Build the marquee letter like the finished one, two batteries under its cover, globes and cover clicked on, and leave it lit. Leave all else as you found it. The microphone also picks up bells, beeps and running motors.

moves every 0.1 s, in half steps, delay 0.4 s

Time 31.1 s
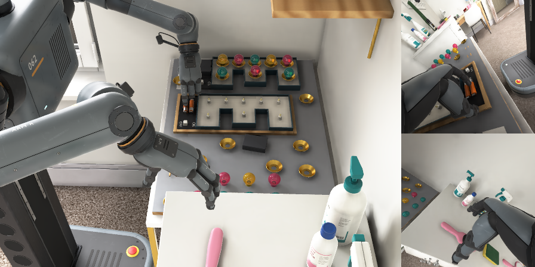C545 R487676386499600500599501486096t517487622i529606623m506607625r482607621e392622336 L482759541500600497488503599033t517488624i526421624m506456575r487460566e401682579

L509472455501492498500
L514482431500488500500t500502500
L521492412502486501500
L524498402500484500500
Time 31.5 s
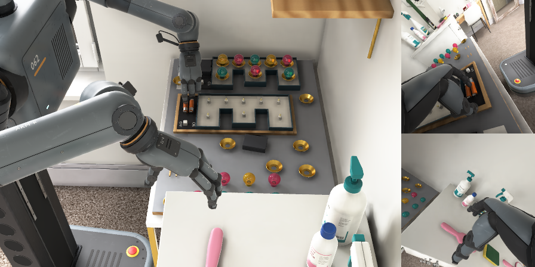C545 R488676386499600499599501486096t517487622i529606623m506607625r482607621e392622336 L482757541500600499487501599026t517483623i526425624m506456573r487460565e400680580

L524500398498484499500
L522500397500482500500
L522498397501482498500
L522498397499484497500
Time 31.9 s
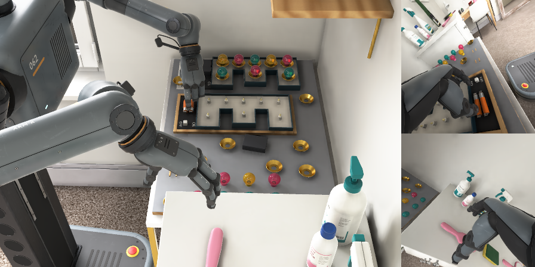C545 R488675386499600499599501486096t517487622i529606623m506607625r482607621e392622336 L484753530500600500480500598031t517486624i526421625m506456575r487460567e402682579

L521500403498484499500
L520502410498484499500
L518506424500486500500
L513510437500490500500
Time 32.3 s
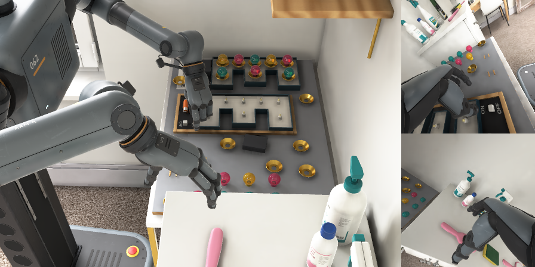C545 R488676386499600499599501486096t517487622i529606623m506607625r482607621e392622336 L490753506500600501466499594031t517487624i526421625m506456575r487460567e410691574

L508514457
L504520478500498500500
L502514492
hold
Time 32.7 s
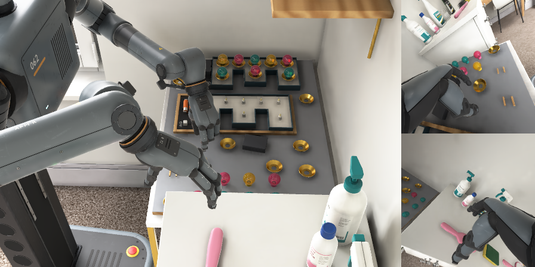C545 R488676386499600499599501486096t517487622i529606623m506607625r482607621e392622336 L495753487500600501456499590031t517487624i526421625m506456575r487460567e417702564

hold
hold
hold
L491506496497498496500t500503500i500498500
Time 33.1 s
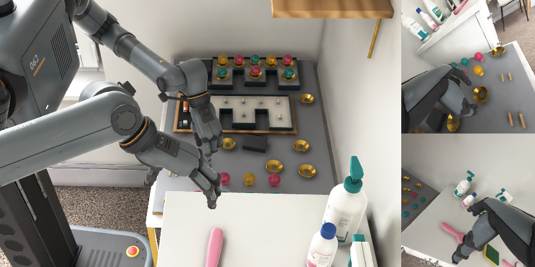C545 R488676386499600499599501486096t517487622i529606623m506607625r482607621e392622336 L496757480499600501454499589031t517487624i526421625m506456575r487460567e419706559

L482514491496498496500
L484524492495500497500t500502500i500498500
L491530496495500497500
L496528498
L497522501
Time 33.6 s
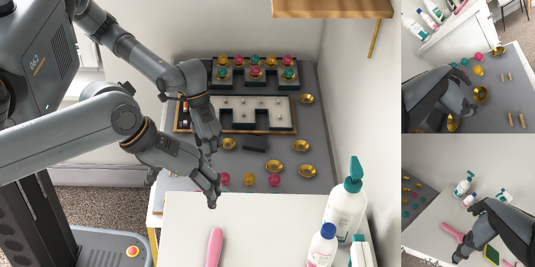C545 R488676386499600499599501486096t517487622i529606623m506607625r482607621e392622336 L495757480501600500453501588032t517487624i527421625m506456575r487460567e417706559

hold
hold
L499506502
hold
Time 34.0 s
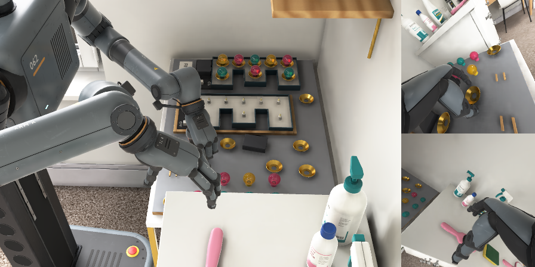C545 R488676386499600499599501486096t517487622i529606623m506607625r482607621e392622336 L493763479503600496453504588035t517489624i527419625m506456575r487460567e414707558

Lt501497500i500503500
L499502502t501495500i500505500
L499498502
L500498500i499505500
Lt500496500i500505500
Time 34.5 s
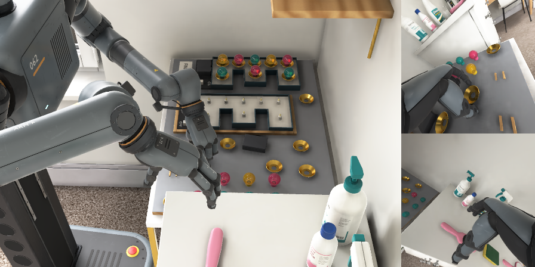C545 R488676386499600499599501486096t517487622i529606623m506607625r482607621e392622336 L493763479503600497453504588035t516489623i527419625m506456575r487460567e414707558

Lt500497500
Lt500501500i500499500
Lt500501500i500501500m500500499r500500499
Lt500499500
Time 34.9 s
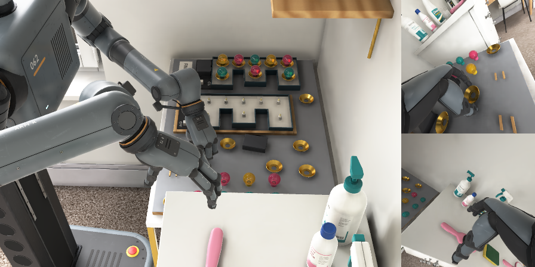C545 R488676386499600499599501486096t517487622i529606623m506607625r482607621e392622336 L493763479502600497453504588027t517484623i526425625m506456575r487460567e414707558

hold
Lm500500499r500500499
L500498500i500502500
L500496500
L500492500
L500490500
L500486500
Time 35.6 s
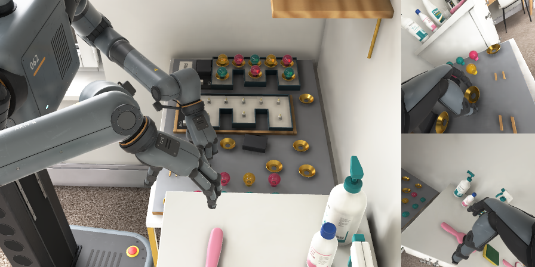C545 R488676386499600499599501486096t517487622i529606623m506607625r482607621e392622336 L493763479503600496453504588026t517484624i526426625m506456574r487460566e414707558

L500482500
L501474503
L501466507e499496506
L505460525499494502500
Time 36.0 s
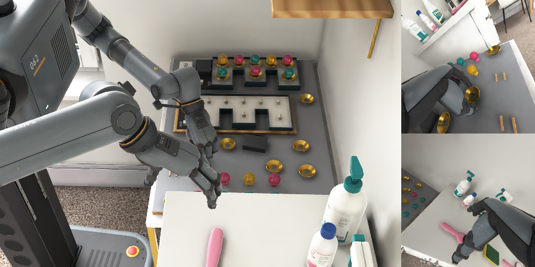C545 R488676386499600499599501486096t517487622i529606623m506607625r482607621e392622336 L493762479503600496453504588026t517484624i526427625m506456573r487460565e414707559

L512460548501488503500
L517474573502482501500
L520490590502480501500
L522496596502478501500
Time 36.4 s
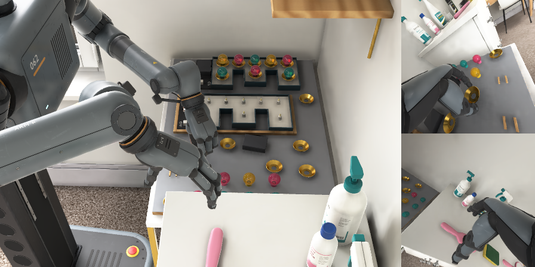C545 R488676386499600499599501486096t517487622i529606623m506607625r482607621e392622336 L493757479503600496453504588026t517484624i526427625m506456573r487460565e414706560

L522498596504478502500
L520502590503478504500e477482515
L520502581502480501500
L515502568502484501500
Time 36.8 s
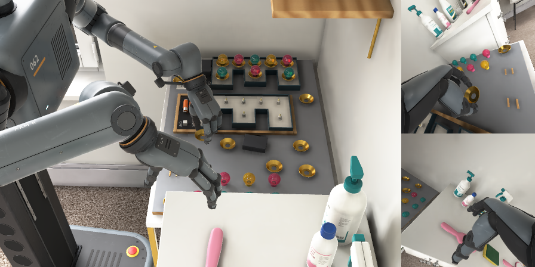C545 R488676386499600500599501486096t517487622i529606623m506607625r482607621e392622336 L496750491502600497444503583026t517484624i526427625m506456573r487460565e410701566

L512504557504488502500
L510508543502492501500
L506512528
L503508513503498499500
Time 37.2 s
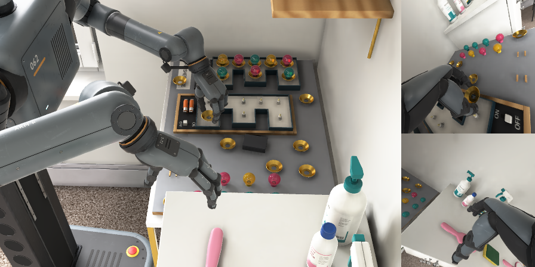C545 R488676386499600500599501486096t517487622i529606623m506607625r482607621e392622336 L501750513501600499430502572026t517484624i526427625m506456573r487460565e404696570

hold
L498500499500500500500
hold
hold
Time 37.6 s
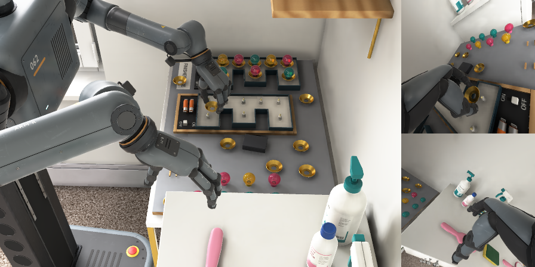C545 R488676386499600499599501486096t517487622i529606623m506607625r482607621e392622336 L503752523500600499426501567026t517484624i526427625m506456573r487460565e403694571

hold
L492502494
L486504488
L484510488
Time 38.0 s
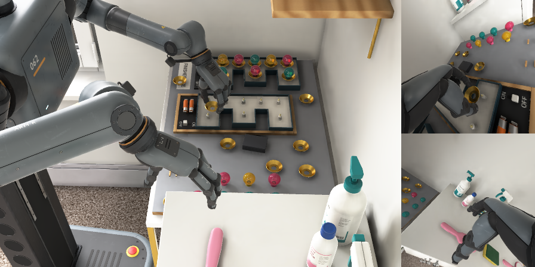C545 R488676386499600499599501486096t517487622i529606623m506607625r482607621e392622336 L503752523501600500426500567026t517484624i526427625m506456573r487460565e403694571

L486514488
L492520494
L496524498
L500522500
L500518500
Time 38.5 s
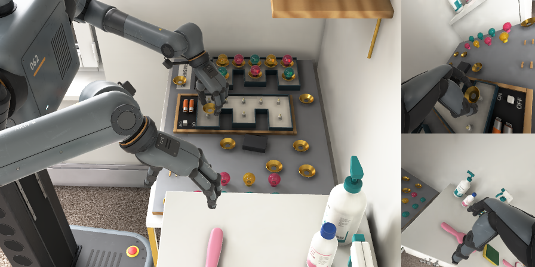C545 R488676386499600499599501486096t517487622i529606623m506607625r482607621e392622336 L501753521500600500426500567026t517484624i526427625m506456573r487460565e401695571

L500512500
hold
hold
hold
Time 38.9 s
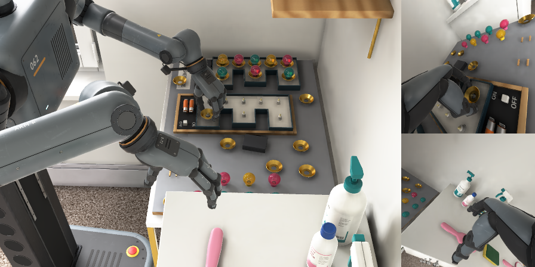C545 R488676386499600499599501486096t517487622i529606623m506607625r482607621e392622336 L500758521500600500426500567026t517484624i526427625m506456573r487460565e400696569

Lt500499500i500501500
Lt500499500i500501500
Lt500501500i500499500
Lt500502500i500498500
Lt500503500i500497500
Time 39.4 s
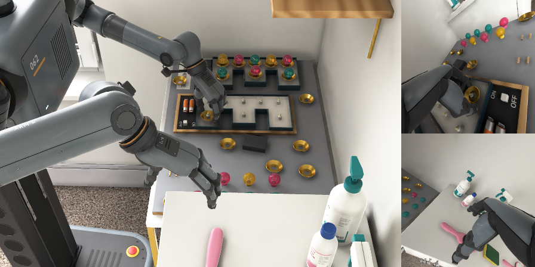C545 R488676386499600499599501486096t517487622i529606623m506607625r482607621e392622336 L500759521501600500426500567026t517484624i526427625m506456573r487460565e401697569

Lt500503500i500497500
Lt500501500i500497500m500500501r500500501
Lt500499500
L498490504
L496472509m500500501
L488464528500498500500
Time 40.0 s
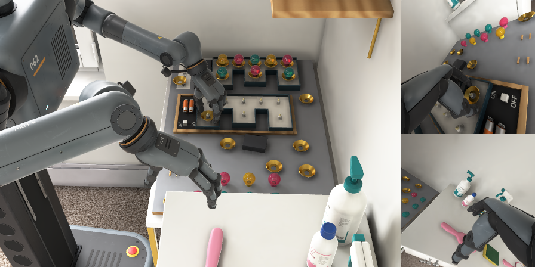C545 R488676386499600499599501486096t517487622i529606623m506607625r482607621e392622336 L500759521500600500426500567030t517487624i526424625m506456573r487460565e401697569

L477468555500494500500
L464480581500492500500e446458518
L456490597500490500500e440456513
L454498602500490500500
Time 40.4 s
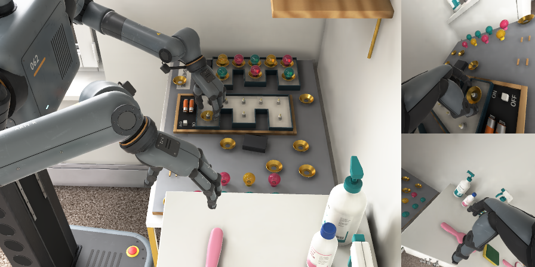C545 R488676386499600499599501486096t517487622i529606623m506607625r482607621e392622336 L499756522501600500425500567030t517486624i526422625m506456574r487460566e400695570

L454500602500490500500
L455502600501490503500
L456502597501490503500
L461504588500490500500
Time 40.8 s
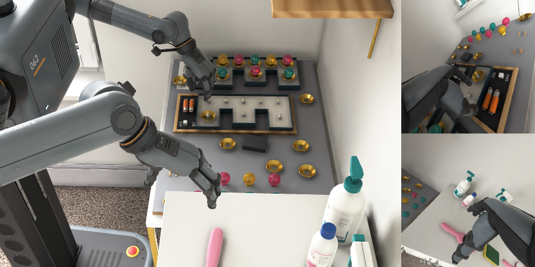C545 R488676386499600500599501486096t517487622i529606623m506607625r482607621e392622336 L492752537501600500422501562030t517486624i526422625m506456575r487460566e389687574

L465510574500492500500
L475516555
L487522531502498501500
L495520515
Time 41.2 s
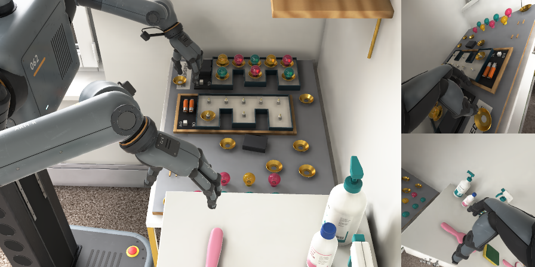C545 R488676386499600500599501486096t517487622i529606623m506607625r482607621e392622336 L482752559500600500418500557030t517486624i526422625m506456575r487460566e379677575

hold
L500502500
hold
hold
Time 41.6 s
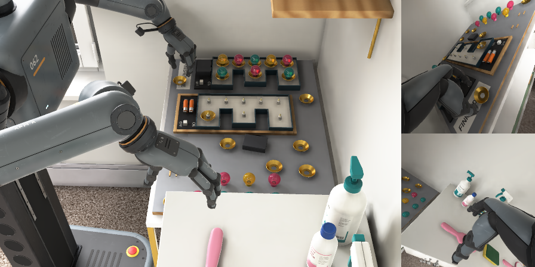C545 R488676386499600499599501486096t517487622i529606623m506607625r482607621e392622336 L477756571500600500415500553030t517486624i526422625m506456575r487460566e375676574

hold
L494506490498498499500t500501500i500499500
L490514479496498496500
L492524480496500494500
L495530488i500499500
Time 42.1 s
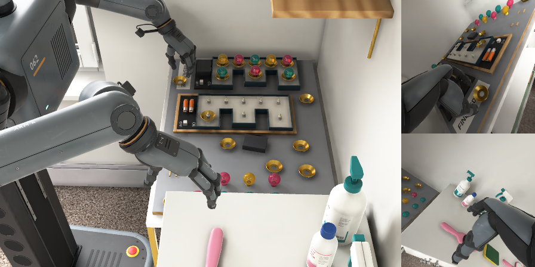C545 R488676386499600499599501486096t517487622i529606623m506607625r482607621e392622336 L477756572500600500415500553030t517486624i526422625m506456575r487460566e376677574

L498526495499500497500
L499520497
L500510500
hold
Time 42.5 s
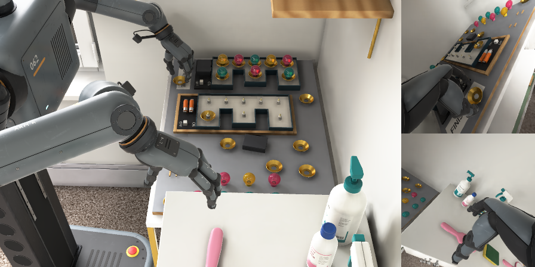C545 R488676386499600499599501486096t517487622i529606623m506607625r482607621e392622336 L475760568503600498415504553031t517486624i526421625m506456575r487460566e374678572

hold
hold
L497502501t500497500i500503500
L497498501t500495500i499505500
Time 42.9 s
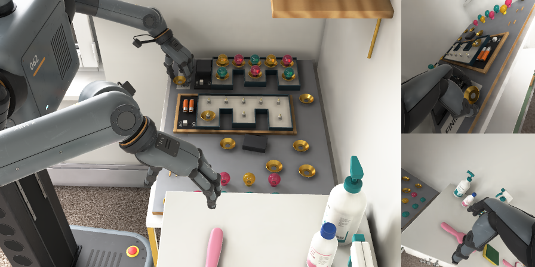C545 R488676386499600499599501486096t517487622i529606623m506607625r482607621e392622336 L475763568504600498415504553032t517487624i526421625m506456575r487460566e374680571

Lt500495500
Lt500496500i499505500
Lt501500500i500502500
Lm500500499
Lr500500499
Lt500498500i500502500
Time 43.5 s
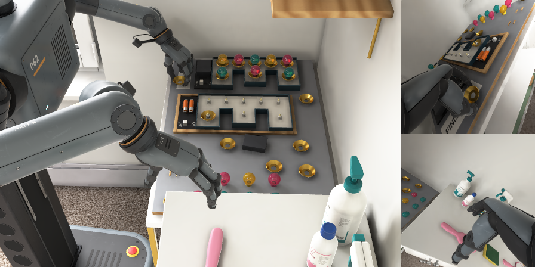C545 R488676386499600499599501486096t517487622i529606623m506607625r482607621e392622336 L475763568504600498415504553026t517483624i526425625m506456575r487460566e374680571

L500498500m500500499
L500496500
L500492500t499498500
L500490500
L500486500
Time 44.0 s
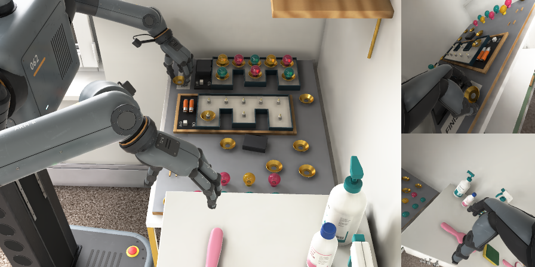C545 R488676386499600499599501486096t517487622i529606623m506607625r482607621e392622336 L475763568504600498415505553027t517484624i526426625m506456574r487460566e374680571

L500482500
L504472497
L508464493
L524458478499504502500
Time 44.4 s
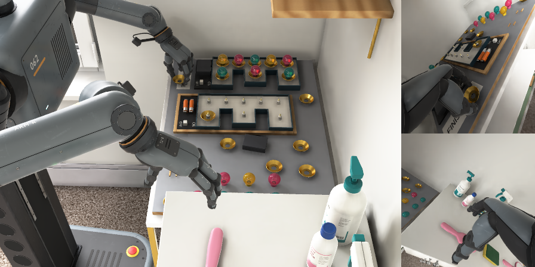C545 R488676386499600499599501486096t517487622i529606623m506607625r482607621e392622336 L475762568504600498415505553026t517483624i526426625m506456573r487460565e373679571

L543460459501510503500
L562474444504512502500
L574490432501514503500
L575498430501514503500
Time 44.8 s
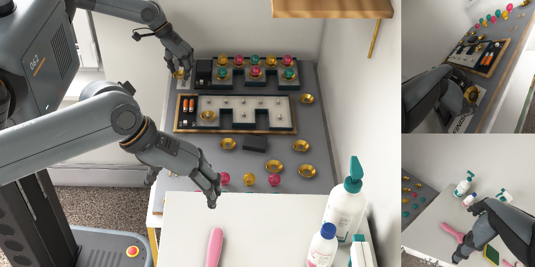C545 R488676386499600499599501486096t517487622i529606623m506607625r482607621e392622336 L476756567504600498415505553026t516483624i526426625m506456573r487460565e372677572

L569500434502512501500
L557502444502510501500
L548502453502508501500
L535506466500506500500
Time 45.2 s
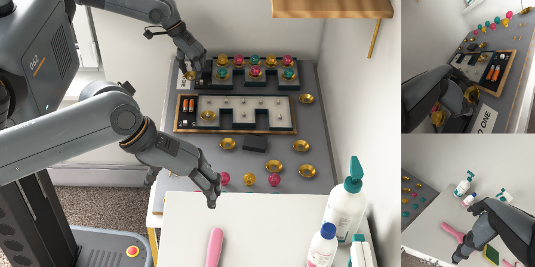C545 R488676386499600499599501486096t517487622i529606623m506607625r482607621e392622336 L485750558502600499419502558026t516483624i526426625m506456573r487460565e383679576

L522510478
L510508489
L501502498500500500500
hold
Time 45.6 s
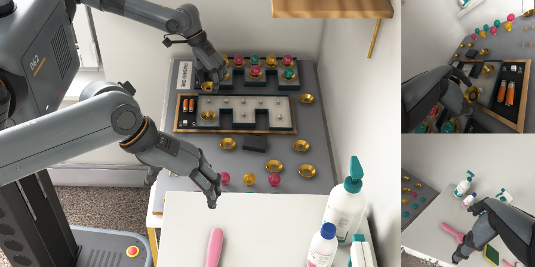C545 R488676386499600499599501486096t517487622i529606623m506607625r482607621e392622336 L501750544500600500425500566026t516483624i526426625m506456573r487460565e399684578

Lt502498500i500502499
hold
hold
hold
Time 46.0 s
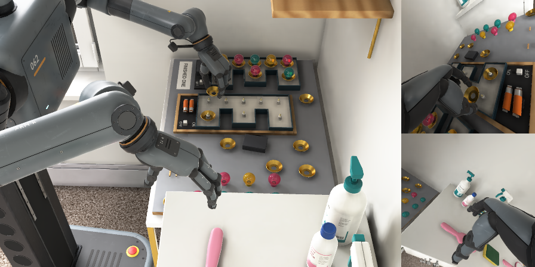C545 R488676386499600499599501486096t517487622i529606623m506607625r482607621e392622336 L504752541500600500425500567026t516483624i526426625m506456573r487460565e402686577

L492502494
L486506488
L484512488t499498500
L485516490
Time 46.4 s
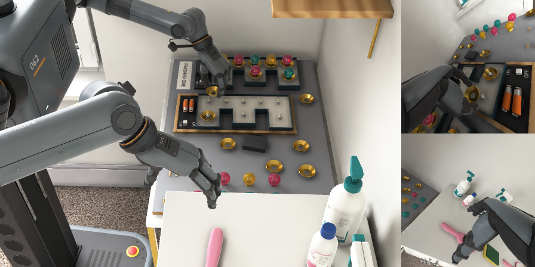C545 R488676386499600499599501486096t517487622i529606623m506607625r482607621e392622336 L504752541500600500426500567026t518484624i526426625m506456573r487460565e402686577

L490520493
L496522498
L500522500
L500520500
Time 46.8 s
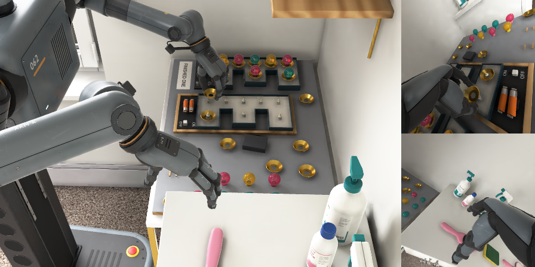C545 R488676386499600499599501486096t517487622i529606623m506607625r482607621e392622336 L501753539500600500426500567026t517483624i526426625m506456573r487460565e400686577

L500512500
hold
hold
hold
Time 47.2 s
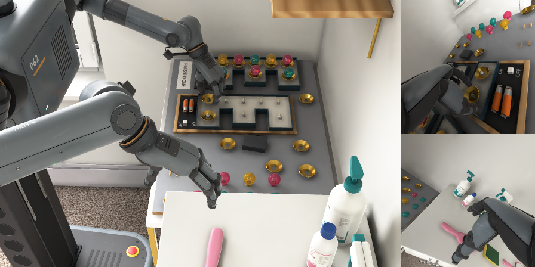C545 R488676386499600499599501486096t517487622i529606623m506607625r482607621e392622336 L500758538500600500426500567026t516483624i526426625m506456573r487460565e400688576

Lt500499500i500501500
Lt501500500i500501500
Lt500501500i500499500
Lt500502500i500498500
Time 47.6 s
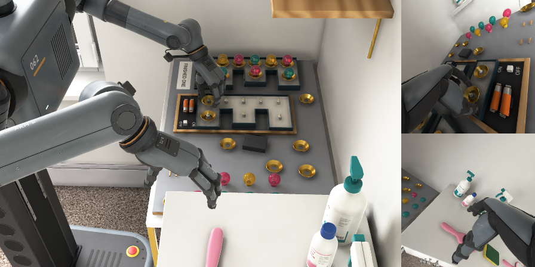C545 R488676386499600499599501486096t517487622i529606623m506607625r482607621e392622336 L500759538500600500426500567026t516483624i526426625m506456573r487460565e400688575

Lt499503500i500497500
Lt500503500i500497500
Lt500501500m500500501r500500501
Li500498500
L501490498
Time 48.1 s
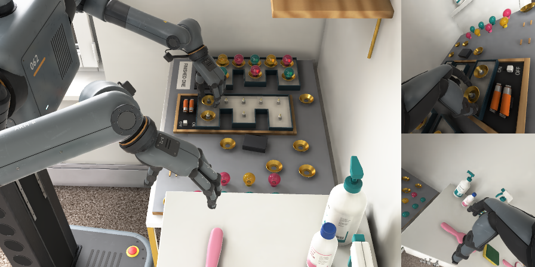C545 R488676386499600499599501486096t517487622i529606623m506607625r482607621e392622336 L500759538500600500426500567028t517485624i526425625m506456573r487460565e400688575

L500472496m500500501
L502460479500498500500
L504456453500494500500
L504466424500492500500
L503484403500490500500
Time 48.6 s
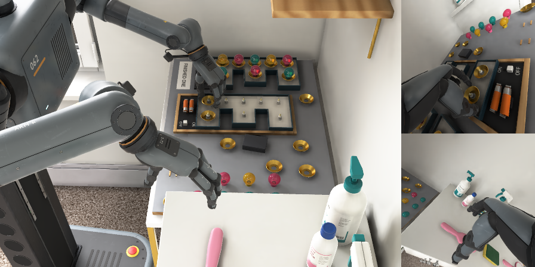C545 R488676386499600499599501486096t517487622i529606623m506607625r482607621e392622336 L500759538500600500425500567031t516486624i526422625m506456574r487460566e400688575

L504494393500490500500
L502498389500490500500
L497500389500490500500
L490500390500490500500
